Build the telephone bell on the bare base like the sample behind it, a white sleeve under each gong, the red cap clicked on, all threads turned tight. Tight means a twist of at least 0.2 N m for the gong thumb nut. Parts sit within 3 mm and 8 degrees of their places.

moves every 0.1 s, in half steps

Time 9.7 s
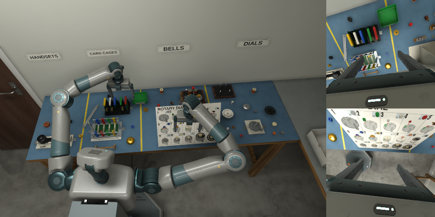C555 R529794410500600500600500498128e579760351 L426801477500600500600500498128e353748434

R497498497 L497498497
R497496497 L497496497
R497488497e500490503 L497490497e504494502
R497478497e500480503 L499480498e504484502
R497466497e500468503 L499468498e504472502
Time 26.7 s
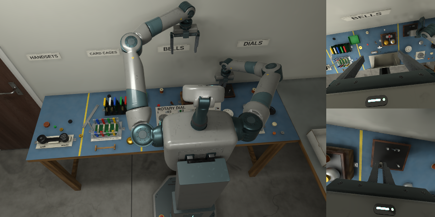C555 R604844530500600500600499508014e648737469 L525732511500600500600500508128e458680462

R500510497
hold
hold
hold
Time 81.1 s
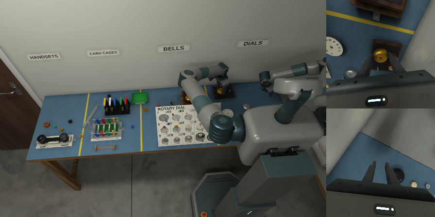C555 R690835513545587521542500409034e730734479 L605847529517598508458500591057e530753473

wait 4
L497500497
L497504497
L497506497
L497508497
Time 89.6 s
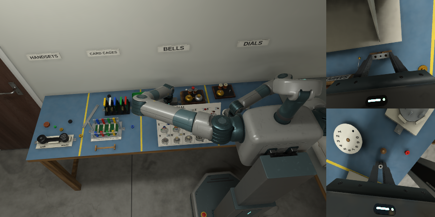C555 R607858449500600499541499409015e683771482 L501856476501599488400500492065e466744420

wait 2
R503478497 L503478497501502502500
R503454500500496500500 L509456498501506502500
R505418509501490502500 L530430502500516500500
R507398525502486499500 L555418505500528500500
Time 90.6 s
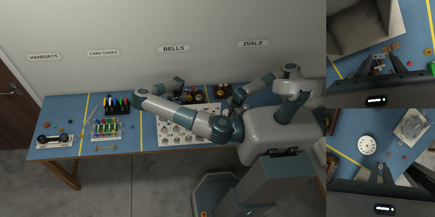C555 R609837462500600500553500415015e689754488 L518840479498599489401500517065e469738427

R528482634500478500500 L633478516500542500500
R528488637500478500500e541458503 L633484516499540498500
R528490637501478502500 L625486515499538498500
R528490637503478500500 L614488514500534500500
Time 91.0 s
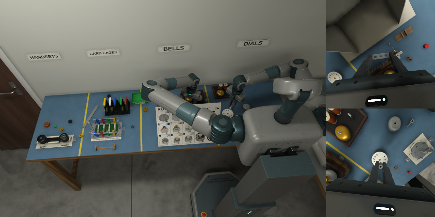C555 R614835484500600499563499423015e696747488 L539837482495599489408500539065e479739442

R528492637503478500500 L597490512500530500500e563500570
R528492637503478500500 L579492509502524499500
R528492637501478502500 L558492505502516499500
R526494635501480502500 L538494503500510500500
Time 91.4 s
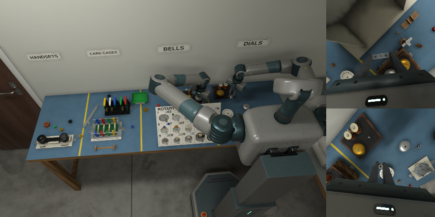C555 R618834507500600499573499431015e698744489 L553836484493599490415500553065e488739452

R526498628503480500500 L521496501500506500500
R523506615503482500500
R519522587502484499500
R513536558502488499500
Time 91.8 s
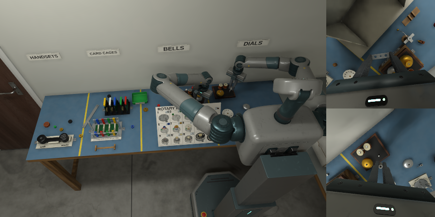C555 R622834525500600499579500438015e695744489 L556836484493599490416500555065e490739453

R508538529
R503530510
hold
hold
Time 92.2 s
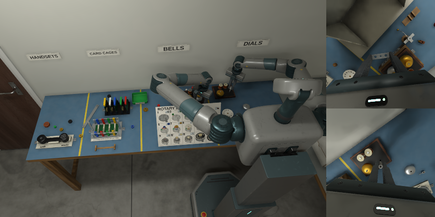C555 R623840531500600500581499442015e693748489 L556836484493599490416500555065e490739453

R503500497
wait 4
L502498496
hold
hold
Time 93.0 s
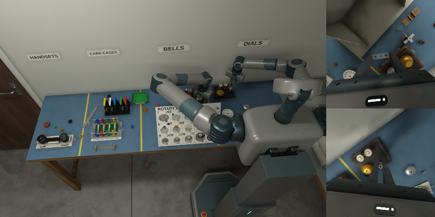C555 R623841531500600500581500442015e693748489 L556836484493599490416500555065e490739453

L500498497
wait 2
R502504499497500503500
R502508499
R502510499497500503500
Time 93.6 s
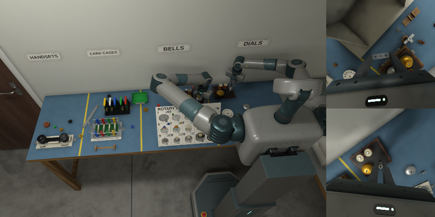C555 R623841531500600498581499442015e693749489 L556836484493599490416500555065e490739453

hold
R502502499
hold
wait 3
R500500497502500499500
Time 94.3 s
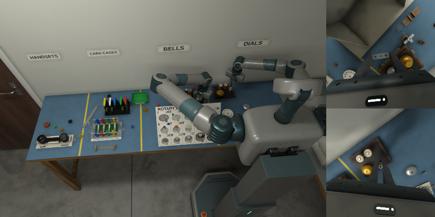C555 R623842532499600498581500442015e692749488 L556836484493599490416500555065e490739453

R500500497504500499500
R500502497
R502504496
R503506497
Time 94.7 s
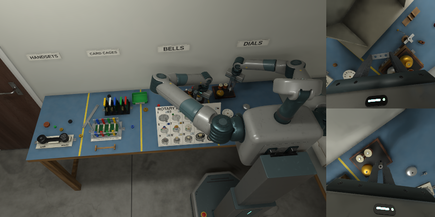C555 R623843531500600500581500442015e692749488 L556836484493599490416500555065e490739453

R503506497
R502504499
hold
hold
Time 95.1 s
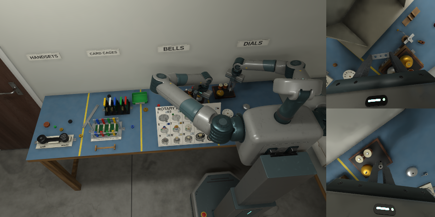C555 R623844531500600500581500442015e692750488 L556836484493599490416500555065e490739453

hold
R502512496
R502524496
R503524497
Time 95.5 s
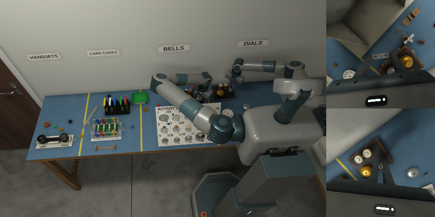C555 R623847531500600500581500442015e692751488 L556836484493599490416500555065e490739453

hold
hold
hold
hold
R503504500
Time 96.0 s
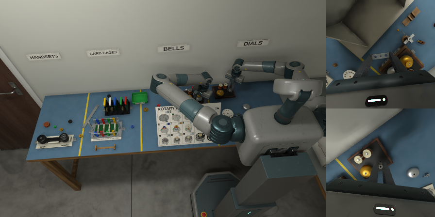C555 R623847531500600500581500442015e691752488 L556836484493599490416500555065e490739453

R503502500
hold
R503500500
hold
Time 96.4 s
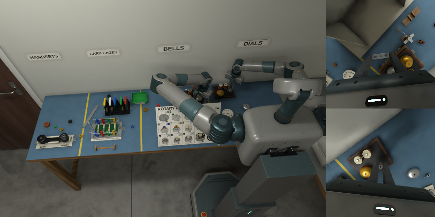C555 R623847532500600499581500442015e691752488 L556836484493599490416500555065e490739453

R505494496
R503498497
R503504497
R502506499
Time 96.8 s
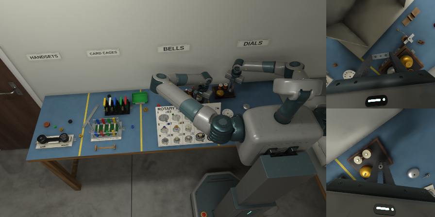C555 R623847531500600500581500442015e692752488 L556836484493599490416500555065e490739453

hold
hold
hold
R502508499
R500518497
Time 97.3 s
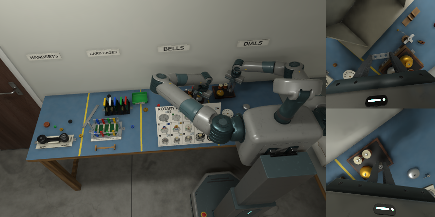C555 R623848532500600500581500442015e691753488 L556836484493599490416500555065e490739453

R500528497
R500528497
R503520497
R503510497
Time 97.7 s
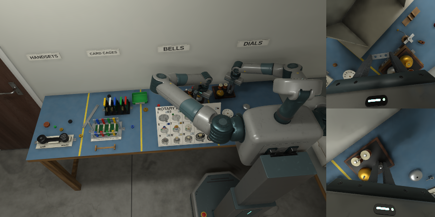C555 R623853532500600500581500442015e690755487 L556836484493599490416500555065e490739453

hold
hold
hold
R502498499500500500511
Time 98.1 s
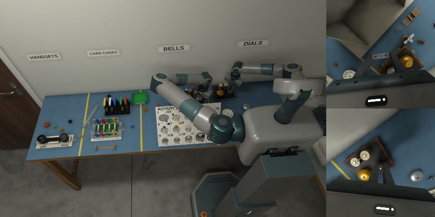C555 R623853532500600500581500442015e690756487 L556836484493599490416500555065e490739453

hold
hold
R502498496
R502486496
R502466496
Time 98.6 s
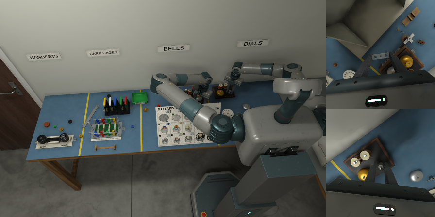C555 R623853531500600500581500442026e690756487 L556836484493599490416500555065e490739453

R502434499
R502402499
R513394484
R537410460
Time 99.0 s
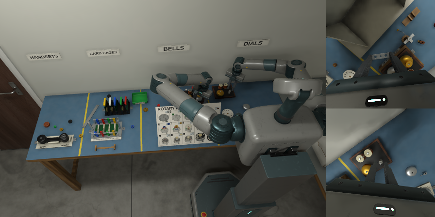C555 R623842532500600500581500442026e694748489 L556836484493599490416500555065e490739453

R563446432499500498540
R582484411499500498540
R592512401499500498540e605492475
R597530397498500501512
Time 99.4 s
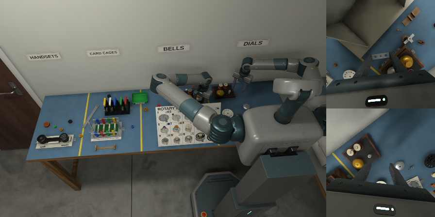C555 R632834521500600501581500442066e710743486 L556836484493599490416500555065e490739453

R591538399
R586542406
R570548421
R551550442
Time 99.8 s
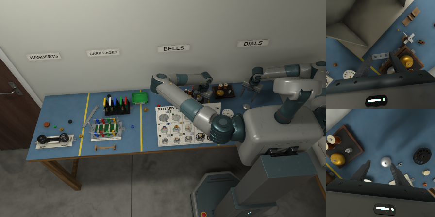C555 R649841504499600500581501442076e726745480 L556836484493599490416500555065e490739453

R530548463
R515540480
R507526492
hold
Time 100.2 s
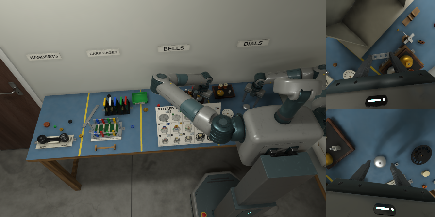C555 R652849499499600500581500442076e729750477 L556836484493599490416500555065e490739453

hold
hold
hold
R499498498
hold
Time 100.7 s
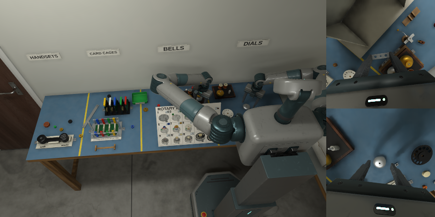C555 R652849499500600500581500442076e729750477 L556836484493599490416500555065e490739453

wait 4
R500498497
hold
hold
R496516495
R493534495
R493550495
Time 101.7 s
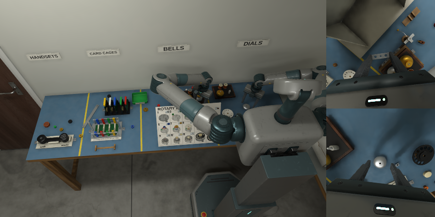C555 R652851499500600500581500442076e728751478 L556836484493599490416500555065e490739453

R495554497
R497540497
hold
hold
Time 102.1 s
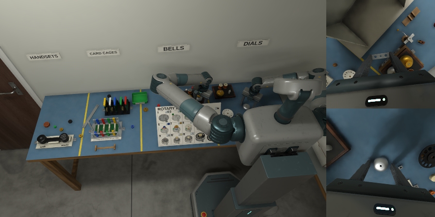C555 R651859499500600500581500442076e726756477 L556836484493599490416500555065e490739453

R500500497500500500460
R500498497500500500460
R500498497500500500460
R500498497500500500490
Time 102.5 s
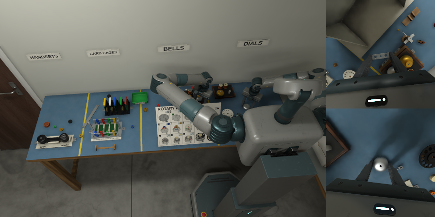C555 R651859499500600500581500442057e726756477 L556836484493599490416500555065e490739453

R502498499500500500490
R502498499500500500490
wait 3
R500498497
hold
hold
R500480497 L502488499500508500500
R500460500 L504478502500516500500
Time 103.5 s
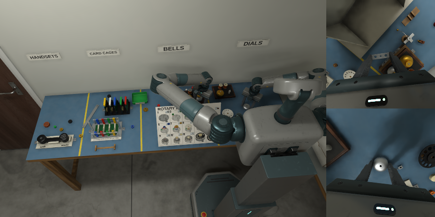C555 R651858499500600499581500442057e726756477 L556835484493599490418500557065e490739453

R500438516 L512464511500530500500
R498428530e497454512 L519458521500538500500
R496434539 L527458530500546500500
R495446542 L534464537500548500500
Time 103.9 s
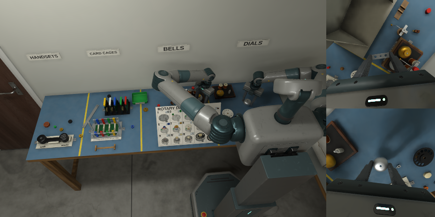C555 R651847504500600500581500442057e726749479 L559829488491599492432500573065e492735456

R496462534 L538470541500550500500
R499474524 L541476544500550500500
L543480545500550500500e551482538
L543484545501550502500
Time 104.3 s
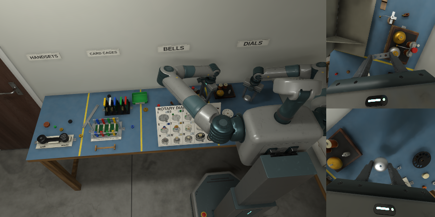C555 R650843508500600499581500442057e725746480 L566825495489599494456500590065e500733462

L543486545503550500500
L542488546502552499500
L543492547502552499500
L543492547500550500500
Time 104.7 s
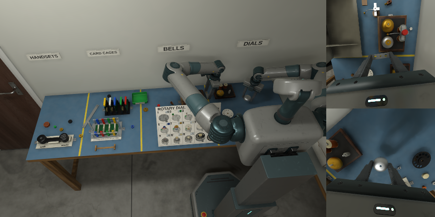C555 R650843508500600499581500442057e725746480 L573824503488599498484500599065e508731467

L543494547501550502500
L545494546500550500500
L545496546502550499500
L545496546502550499500
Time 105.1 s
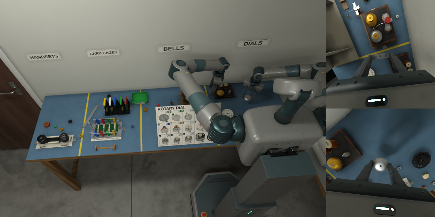C555 R650843508500600499581500442057e725746480 L580823511488599501513500599065e516731471

L545498546502550499500
L543498547501550502500
L543498547501550502500
L545498546501552502500
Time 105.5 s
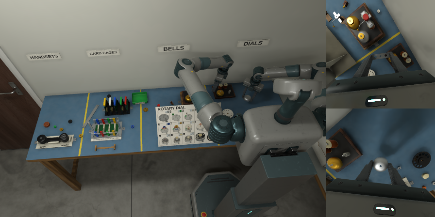C555 R650843508500600499581500442057e725746480 L587823519488599504537500593065e524731474

L545500546502552499500
L545502546502550499500
L545502546502550499500
L543502547500550500500
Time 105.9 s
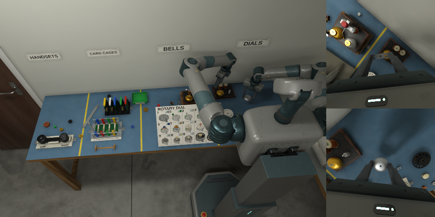C555 R650843508500600499581500442057e725746480 L595824528491599508565500576065e532733477

L543504547500552500500
L545506546502550499500
L543508545503550500500
L543510545503550500500
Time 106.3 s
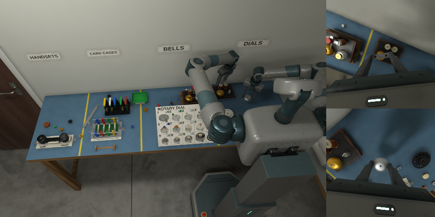C555 R651843508500600499581500442057e725746480 L602825535493599510582500557065e540735479

L542514543503552500500
L541520541502550499500
L537526537500548500500
L529532530500544500500
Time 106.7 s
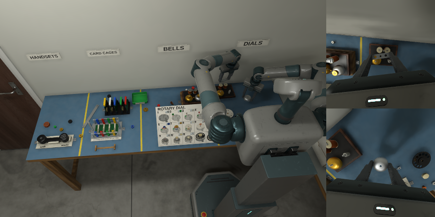C555 R651843508500600499581500442057e725746480 L610829543497599511596500528065e549739480

L519534521503538500500
L512534511503530500500
L503532503
L502526499
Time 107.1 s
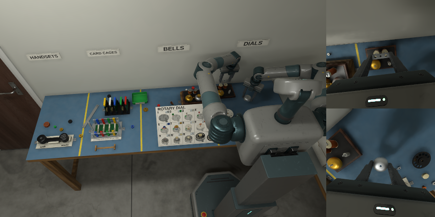C555 R651843508500600499581500442057e725746480 L612835545498599512599500512065e553743480

L499516498
L499506496500502500500
hold
L499498496
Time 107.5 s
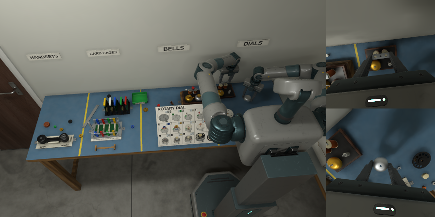C555 R651843508500600499581500442057e725746480 L612837545498599512599500511065e554745480

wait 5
R496498498 L495496497
hold
hold
hold
